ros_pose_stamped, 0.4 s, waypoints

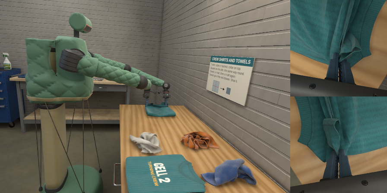R 699 377 839, 0 -28 -96, -4 -96 27, 5. L 913 371 843, 0 -28 -96, 0 96 -28, 4. Base. Camera 376 -1421 1387, 16 96 -24, 99 -15 7
right_pose: {position: {x: 0.6995, y: 0.3768, z: 0.8394}, orientation: {x: 0.990, y: -0.020, z: 0.004, w: 0.139}}
right_gripper: {position: 0.0046}
left_pose: {position: {x: 0.9130, y: 0.3705, z: 0.8433}, orientation: {x: 0.001, y: 0.990, z: -0.140, w: 0.000}}
left_gripper: {position: 0.0041}
base: {forward: 0.0000, left: 0.0000, turn_left: 0.000}

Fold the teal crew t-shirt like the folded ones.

right_pose: {position: {x: 0.7059, y: 0.3777, z: 0.8382}, orientation: {x: 0.991, y: -0.015, z: 0.001, w: 0.134}}
right_gripper: {position: 0.0000}
left_pose: {position: {x: 0.9204, y: 0.3703, z: 0.8411}, orientation: {x: 0.006, y: 0.991, z: -0.133, w: 0.002}}
left_gripper: {position: 0.0000}
